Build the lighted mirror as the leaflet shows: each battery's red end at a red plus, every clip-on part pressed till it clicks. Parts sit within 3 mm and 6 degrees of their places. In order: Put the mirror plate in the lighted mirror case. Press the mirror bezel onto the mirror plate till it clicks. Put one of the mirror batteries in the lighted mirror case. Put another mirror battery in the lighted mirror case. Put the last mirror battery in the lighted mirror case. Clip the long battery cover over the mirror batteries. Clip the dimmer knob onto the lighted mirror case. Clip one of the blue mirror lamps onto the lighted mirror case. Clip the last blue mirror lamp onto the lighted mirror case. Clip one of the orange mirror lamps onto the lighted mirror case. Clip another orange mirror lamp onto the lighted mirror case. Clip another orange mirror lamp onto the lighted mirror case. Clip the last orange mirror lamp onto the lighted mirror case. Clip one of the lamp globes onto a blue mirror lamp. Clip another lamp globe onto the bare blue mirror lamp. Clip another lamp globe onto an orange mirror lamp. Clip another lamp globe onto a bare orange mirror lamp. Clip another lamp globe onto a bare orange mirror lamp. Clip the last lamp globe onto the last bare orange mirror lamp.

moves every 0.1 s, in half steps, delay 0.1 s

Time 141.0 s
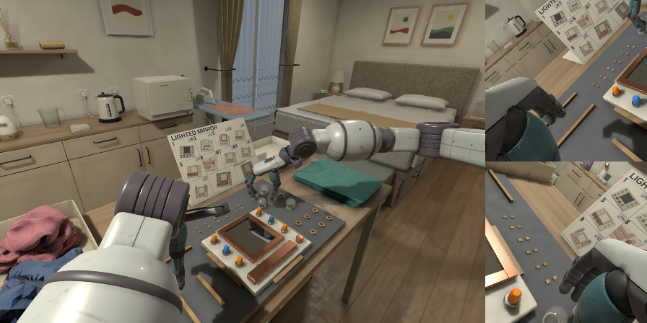C526 R524628445499600501404498529047t521525654i533593654m509592655e664566440 L464604346499600500540500408119t521512652i530372654m506372654e473583213

R498536501t500506500i500495500m500494500
R500524500t500505500i500494500m500494500
Rt500499500m500494500
Ri500495500m500499500
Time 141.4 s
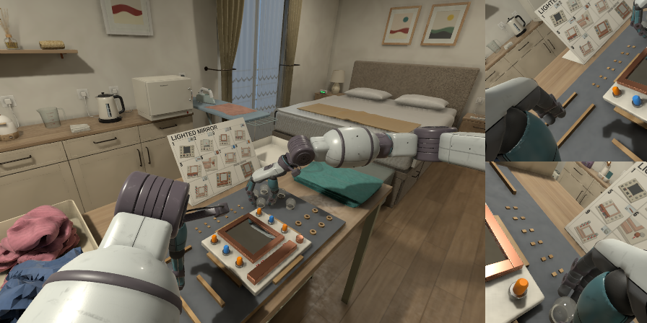C526 R523634446499600501404498529034t521532654i533587655m509586655e663569439 L464604346499600500540500408119t521512652i530372654m506372654e473583213

Rt501507498i500498499m500497498
Rt501517496i500497498m500495497
Rt502519495i499495498m500493497
Rt501514497i499495499m500494498
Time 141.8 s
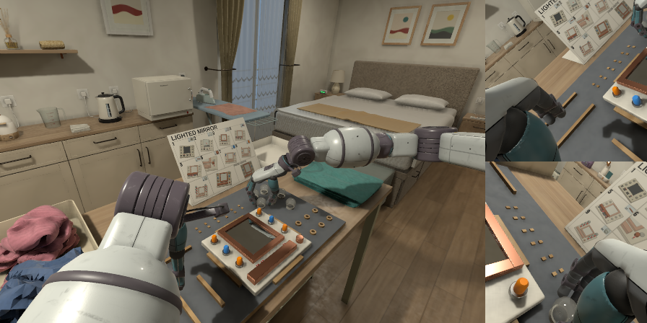C526 R524634445499600501404498529032t522533653i534586654m509585654e663569439 L464604346499600500540500408119t521512652i530372654m506372654e473583213

hold
R500496500t500514497i499493499m500492498
R500480500t500517496i499492499m500491498
R499458498i499491498m500491497e499476507
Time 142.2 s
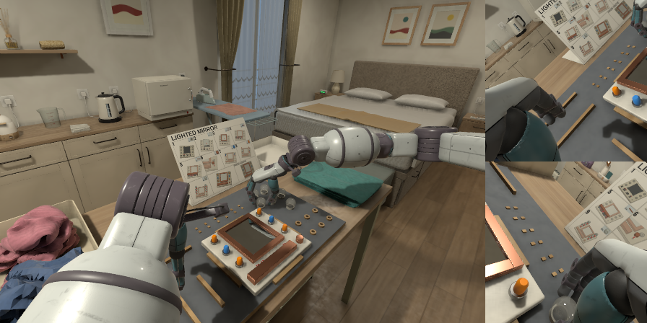C526 R524634445499600501404498529031t522534653i533586654m509585654e663569439 L464604346499600500540500408119t521512652i530372654m506372654e473583213

R492432486t501518495
R485422469499498498500m500490497
R472440440499494498500t501519495i499491498
R459470416500492500500e454494503
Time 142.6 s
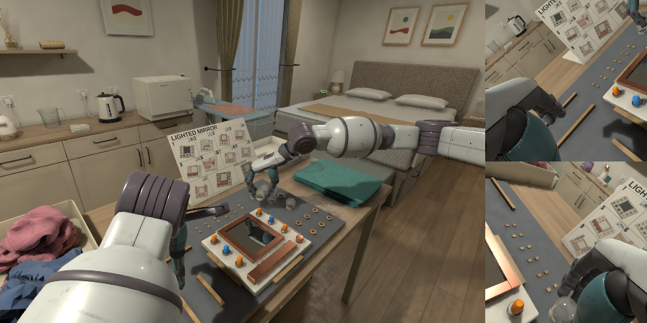C526 R522620441499600501404498528031t522534653i533586654m509585654e662564440 L464604346499600500540500408119t521512652i530372654m506372654e473583213

R452488403500490500500t501520494m499489496
R451488401502490499500t501522494i499490498
R453488401499490498500t501524493i499488497m499488496
R452486403500490500500e434504495
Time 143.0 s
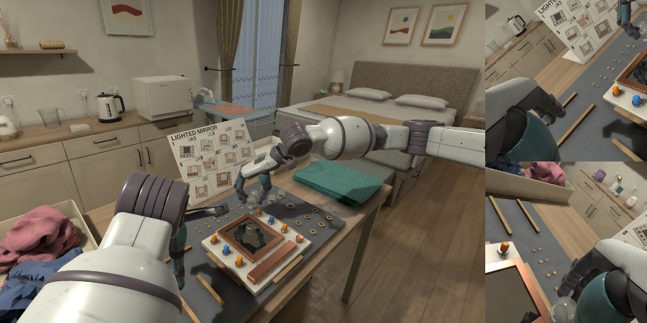C526 R513617424499600501402498522030t522534653i534586654m509585654e652564441 L464604346499600500540500408119t521512652i530372654m506372654e473583213

R452486403500490500500e430500493
R454488402500492500500e428502489
R454488402498492501500e427504487
R454490402500490500500e423506485
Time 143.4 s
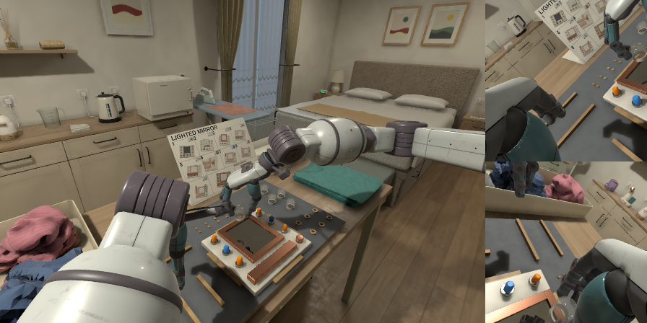C526 R503614403499600501401499516030t522535653i534585654m508585654e637565439 L464604346499600500540500408119t521512652i530372654m506372654e473583213

R456500410500490500500e426510481
R462512423500492500500e438514479
R476530452e464520483
R490542478e488524491
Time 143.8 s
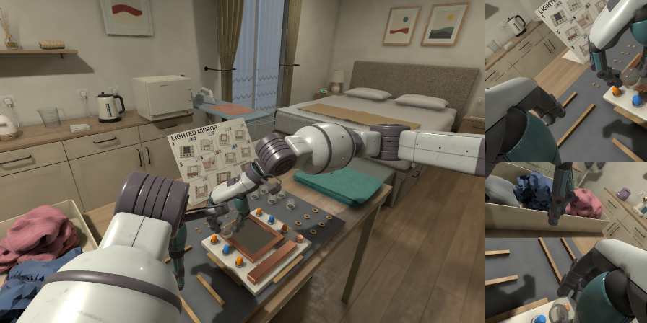C526 R493614385499600501400499509030t522535653i534585654m508585654e622567435 L464604346499600500540500408119t521512652i530372654m506372654e473583213

R498548496
R500544500
R501536502
R500528500
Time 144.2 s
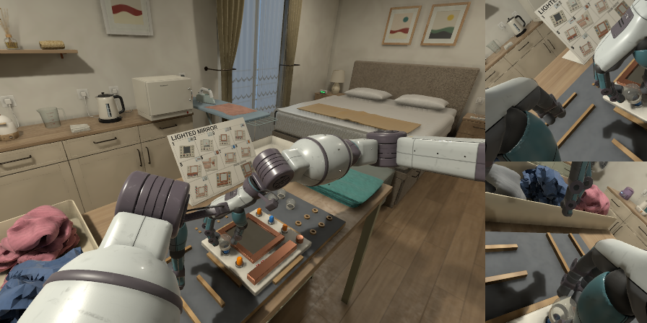C526 R492624382499600501400499509030t522535653i534585654m508585654e620572433 L464604346499600500540500408119t521512652i530372654m506372654e473583213

R498514501
hold
hold
R502500499
hold
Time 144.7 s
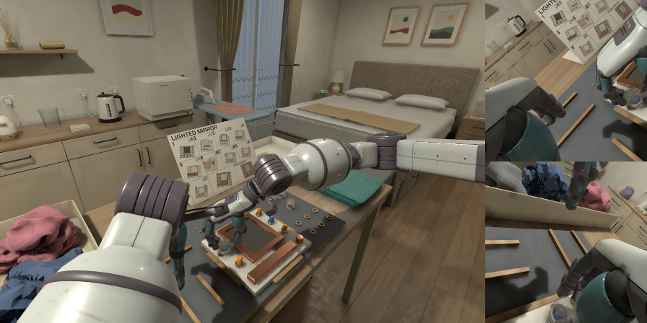C526 R492627382499600501400499509030t522535653i534585654m508585654e621574433 L464604346499600500540500408119t521512652i530372654m506372654e473583213

hold
R503502501
R507502501501500502500
R505502502
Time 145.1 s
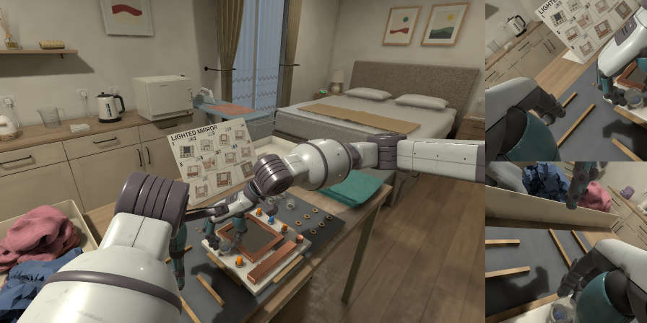C526 R492627382499600501400499509030t522535653i534585654m508585654e621574433 L464604346499600500540500408119t521512652i530372654m506372654e473583213

R503504501
R501506502
R500510500
R498514501
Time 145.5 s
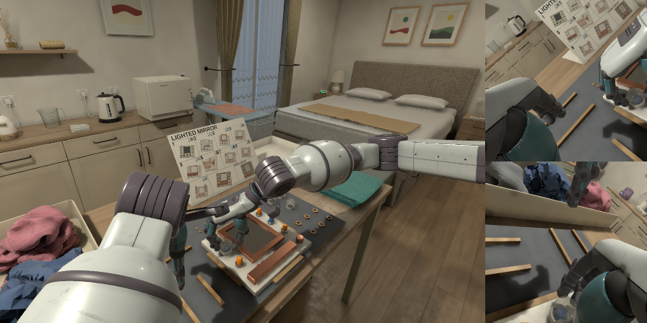C526 R493628382498600502400498509030t522535653i534585654m508585654e622575433 L464604346499600500540500408119t521512652i530372654m506372654e473583213

R500520500
R501522502
R501528502
R501528502e502506499
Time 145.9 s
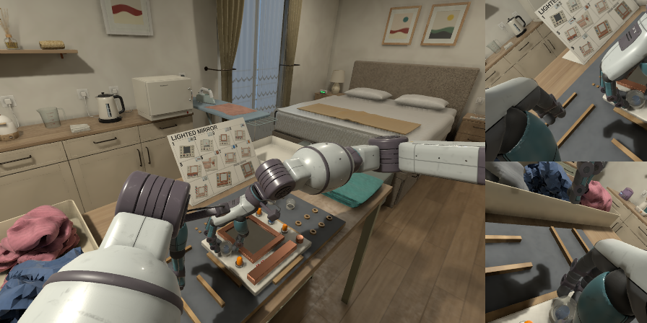C526 R493630382497600502400497509030t522534653i534585654m508584654e622576432 L465604346499600500540500408119t521512652i530372654m506372654e473583213

Rt502525492m500488496
R499526503
hold
R501524502t501519495i499492498m500491497
R500514500t500507499i499497500m500497500
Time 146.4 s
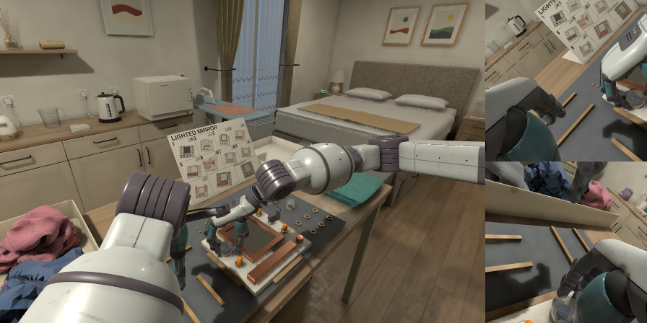C526 R493630382497600502400497509030t522534653i534584654m508584654e622576433 L465604346499600500540500408119t521512652i530372654m506372654e473583213

R500504500500500500500t500499500i500501500m500500501
R498502501m500501500
Ri500501500
R500502500t500500499i500501500
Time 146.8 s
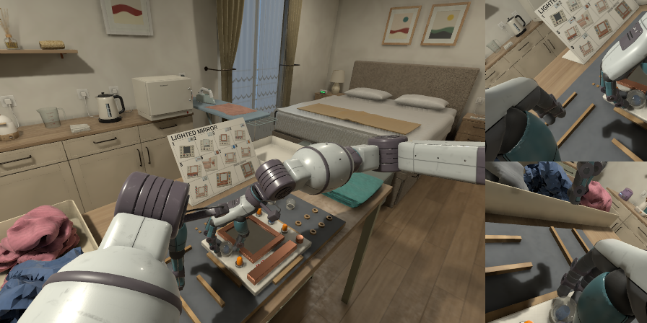C526 R493630382497600502400497509034t522532653i534586654m508585654e623576433 L464604346499600500540500408119t521512652i530372654m506372654e473583213

R500498500t500498500i500503500m500503500
R500478500t500492500i500508500m500508500
R502456504t500491500i499508500m500509500
R515446524500504500500t500493500i499505500m500505500
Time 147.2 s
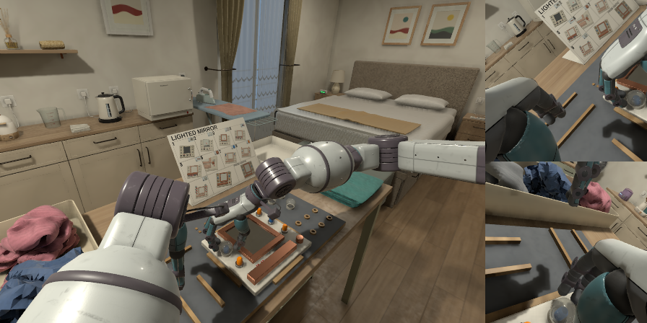C526 R493627382497600502400497509043t522527653i534591654m508591654e623576433 L464604346499600500540500408119t521512652i530372654m506372654e473583213

R532452551500510500500i499500500e538466520
R546474575499514498500e560474522
R552496590499518498500i500499500e571486518
R554512596499518498500e577494515
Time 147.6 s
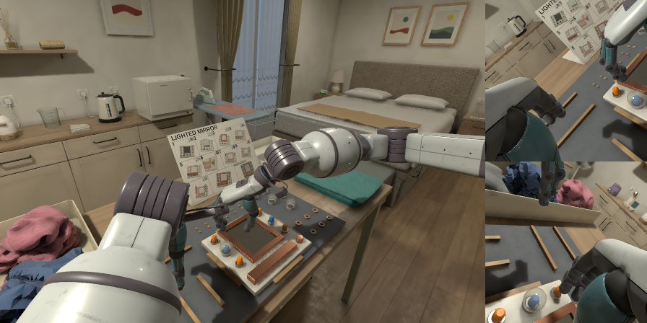C526 R500619394497600502401497516051t522522653i533593654m509594654e630569437 L464604346499600500540500408119t521512652i530372654m506372654e473583213

R554512596500518500500e577494512
R553512594500518500500e575494509
R553510594500518500500e572492506
R554510596499518498500e568492504
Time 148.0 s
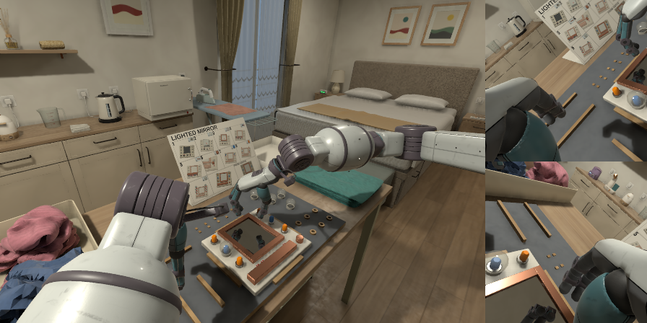C526 R512622414498600502404497529051t522522653i533593654m509594654e646568439 L464604346499600500540500408119t521512652i530372654m506372654e473583213

R556512595499518498500e565492503
R554510596500518500500e562490501
R554512596502518499500e561490499
R553510594502518499500e555490497
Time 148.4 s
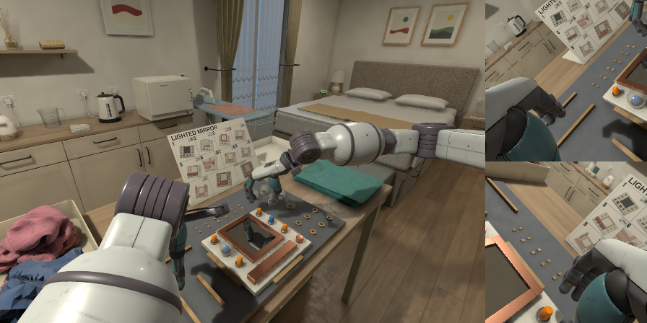C526 R522624431498600501408498540051t522522653i533593654m509594654e661567440 L464604346499600500540500408119t521512652i530372654m506372654e473583213

R552510590500518500500e551492497
R543510575500514500500e539494497
R530506552500510500500
R514502526
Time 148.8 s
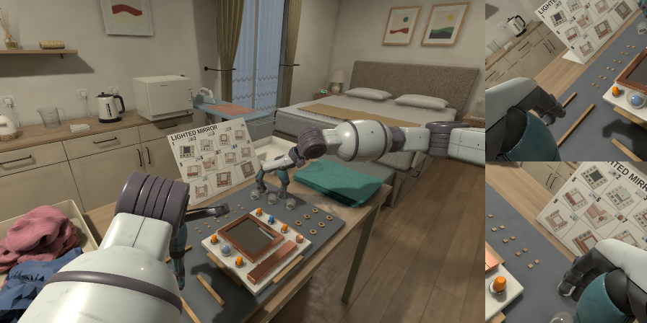C526 R533626451499600502414498551051t522522653i533593654m509594654e671565439 L464604346499600500540500408119t521512652i530372654m506372654e473583213

hold
R500500500
hold
R500504500t500501500i500499500m501499500
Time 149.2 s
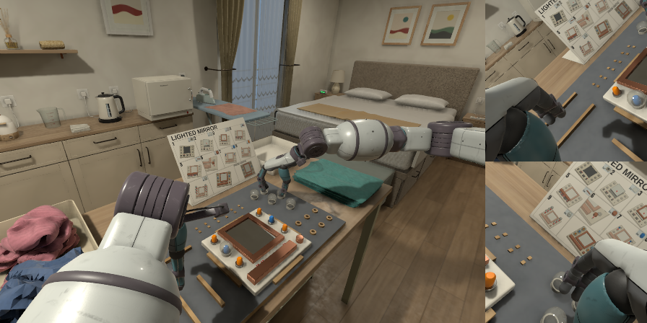C526 R535626453499600502415498553051t522522653i533593654m509594654e673564439 L464604346499600500540500408119t521512652i530372654m506372654e473583213

R500518500t500504500i500496500m501496500
R500532500
R500540500i500496500m500496500
R498536501502500499500t499503500i500496500m500496500
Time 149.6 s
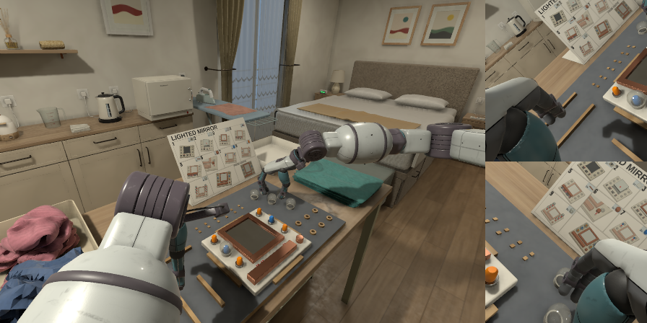C526 R535630453499600502415498553044t522525653i533590654m509590654e673566439 L464604346499600500540500408119t521512652i530372654m506372654e473583213

R500524500i500496500m500496500
Rt500503500i500496500m500496500
Rt500503500i500496500m500496500
R499498498t500503500i500496500m500496500
